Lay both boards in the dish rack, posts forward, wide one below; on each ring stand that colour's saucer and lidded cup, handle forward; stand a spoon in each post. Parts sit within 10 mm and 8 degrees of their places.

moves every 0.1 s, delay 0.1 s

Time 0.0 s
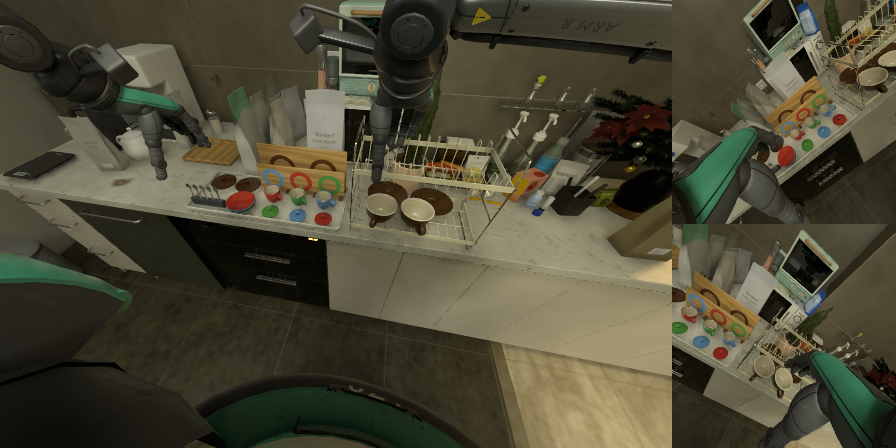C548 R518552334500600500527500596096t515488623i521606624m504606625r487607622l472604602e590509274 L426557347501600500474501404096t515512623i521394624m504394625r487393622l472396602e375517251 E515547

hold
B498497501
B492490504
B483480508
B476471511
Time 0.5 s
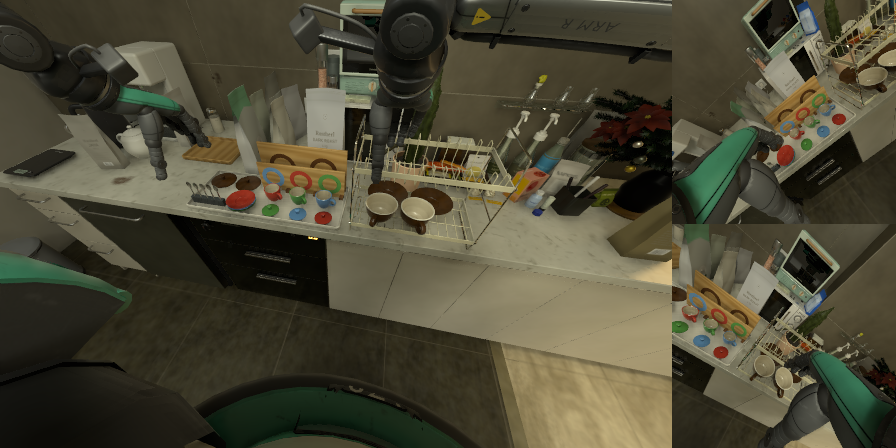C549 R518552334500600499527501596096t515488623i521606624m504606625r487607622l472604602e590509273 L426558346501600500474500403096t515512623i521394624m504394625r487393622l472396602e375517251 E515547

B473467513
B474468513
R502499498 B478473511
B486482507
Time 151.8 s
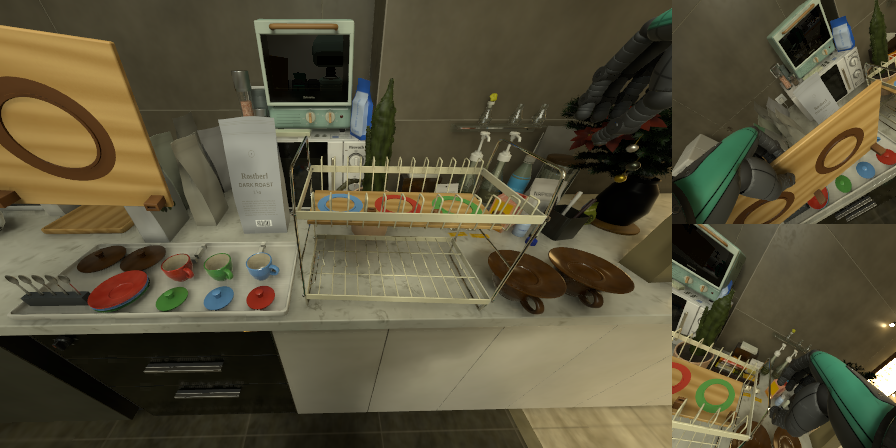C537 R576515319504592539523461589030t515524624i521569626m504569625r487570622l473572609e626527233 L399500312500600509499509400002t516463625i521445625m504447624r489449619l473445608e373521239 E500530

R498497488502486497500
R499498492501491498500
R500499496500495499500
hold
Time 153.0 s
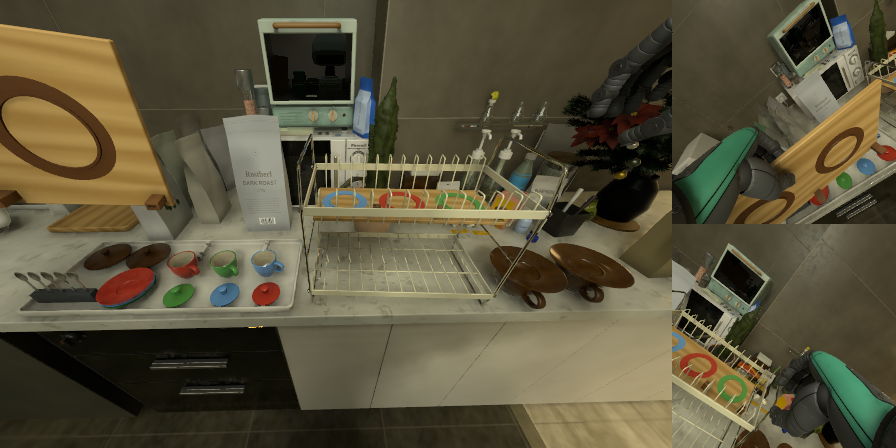C537 R575514314500591542501458591030t515524624i521569626m504569625r487570622l473572609e627533228 L399500312500600509499509400002t516463625i521445625m504447624r489449619l473445608e374521239 E500530

B472531497
Lt498472488i499516493m501507498r500504498 B468534496
B466536496
B464539496
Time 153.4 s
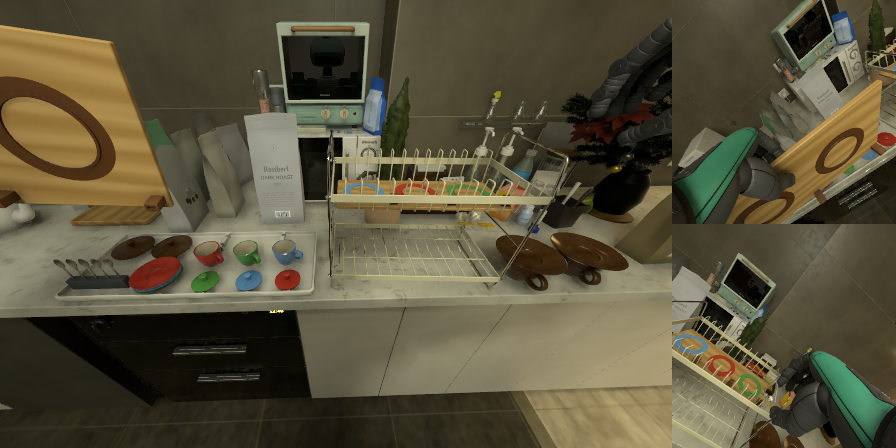C537 R575514314500591542501458591030t515524624i521569626m504569625r487570622l473572609e629533230 L399500312500600509499509400003t515463625i521445625m504447625r489449619l473445608e375521240 E500530

B463540496
B463541496
B463540495
B464539496
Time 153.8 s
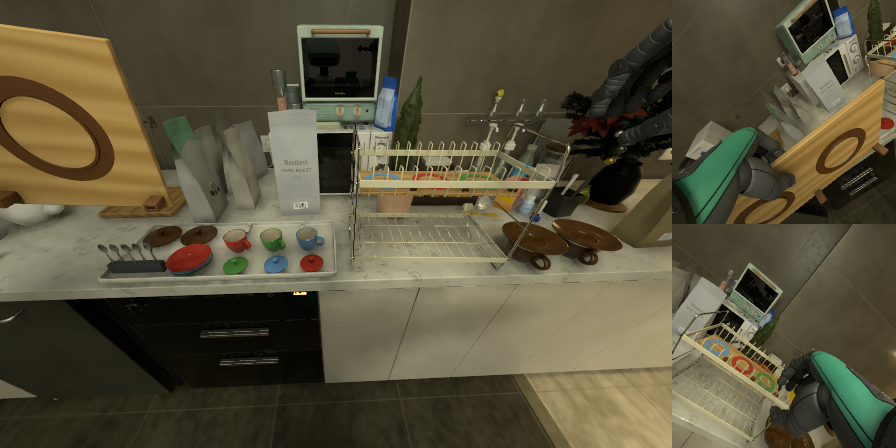C537 R575514314500591542501458591030t515524624i521569626m504569625r487570622l473572609e629533230 L399500312500600509499509400003t515463625i522445625m504447625r488449619l473445608e376521241 E500530

B466536496
B469534497
B472530496
B476526497
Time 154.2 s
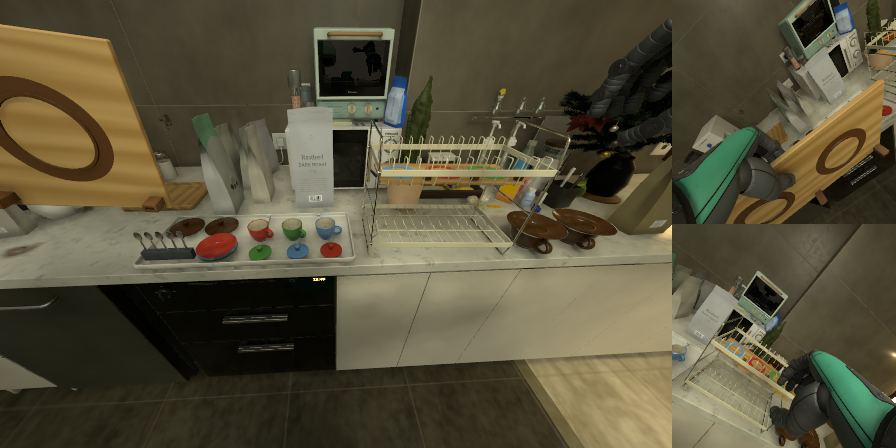C537 R575514314500591542501458591030t515524624i521569626m504569625r487570622l473572609e629533230 L399500312500600509499509400003t515463625i522445625m504447625r488449619l473445608e375521241 E500530

B480521498
B485516498
B490511499
hold
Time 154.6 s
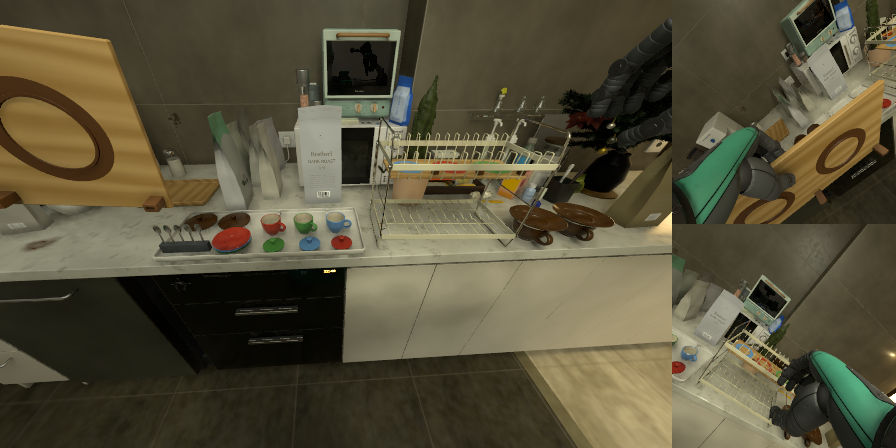C537 R575514314501591542500458591030t515524624i521569626m504569625r487570622l473572609e628533229 L399500312500600509499509400003t515463625i522445625m504447625r488449619l473445608e375521240 E500530

hold
hold
Lt499471487i498515494m500507496
hold
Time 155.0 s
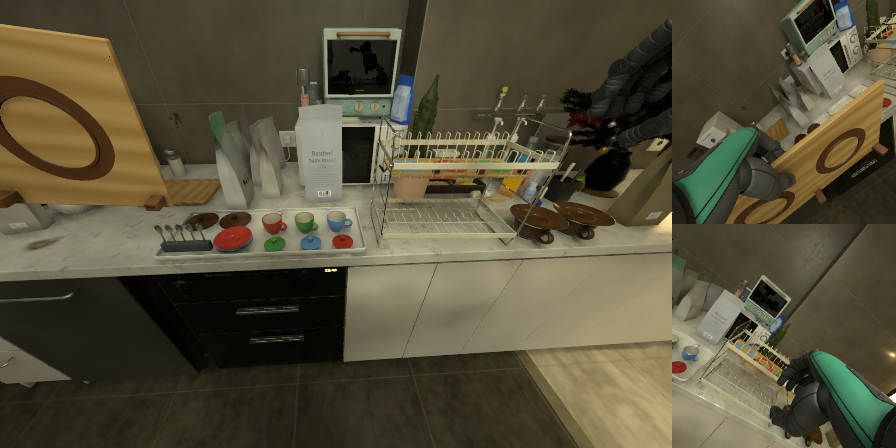C537 R575514314500591542501458591030t515524624i521569626m504569625r487570622l473572609e627533228 L399500312500600509499509400003t515463625i522445625m504447625r488449619l473445608e373521239 E500530

hold
hold
Li500517492
hold
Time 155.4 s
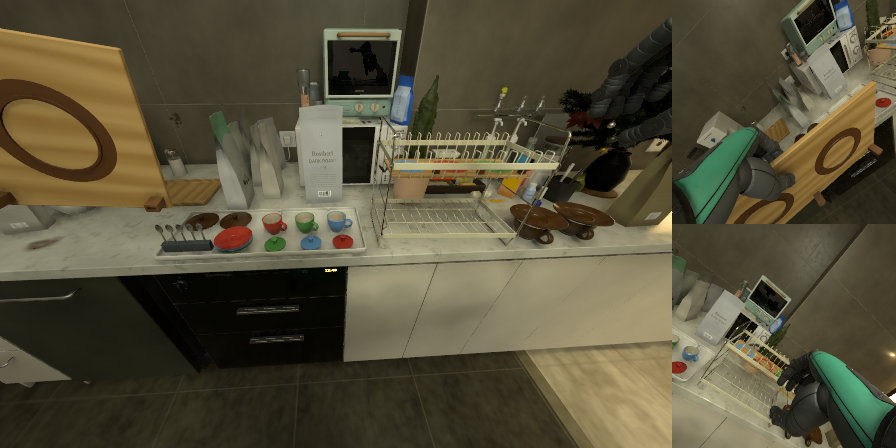C537 R575514314500591542501458591030t515524624i521569626m504569625r487570622l473572609e627533228 L399500312500600509499509400002t515463625i520445625m504447625r489449618l473445608e374521239 E500530

Li498516493
Li496513494
R501501501500500498500t500498500i500502500m500502500r500502500l499502500
R502503504500500493500 Lt501471487i500515493
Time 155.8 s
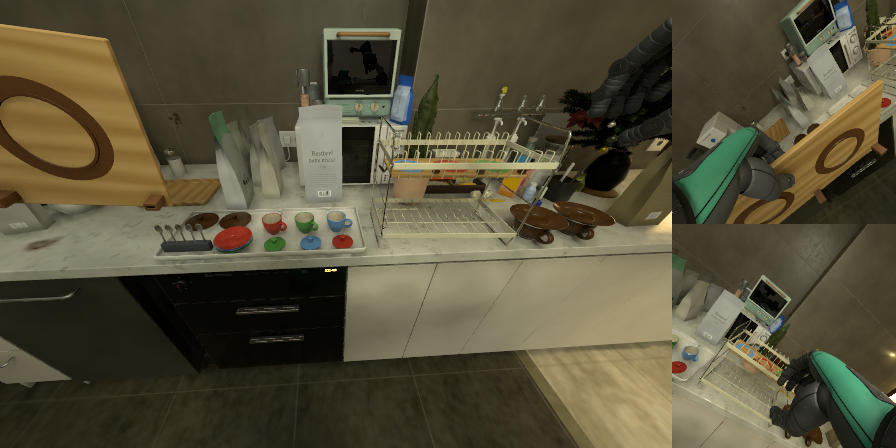C537 R575514314500591542501458591030t515524624i521569626m504569625r487570622l473572609e627533228 L399500312500600509499509400003t514463625i520445625m504447625r488449619l473445608e373521239 E500530

R504506508500501487500
R505509512500501483500
R507511515500501481500
R508512517500501480500 Li497514494
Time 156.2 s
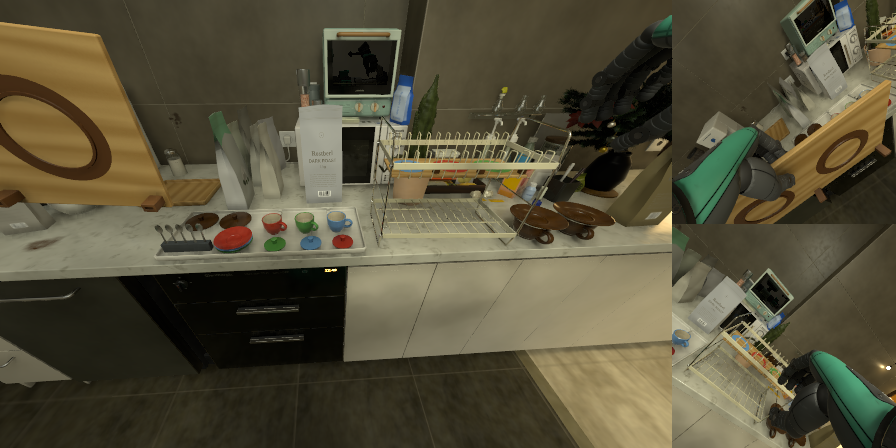C537 R577517317517589542494459591033t515523624i522571626m504571625r487572622l472574609e626531230 L399500312500600509499509400003t515464625i523446625m504447625r488448619l473445608e373521239 E500530

R508512518500501479500
R508511519500501479500
R508512519500502479500
R508512519500502480500
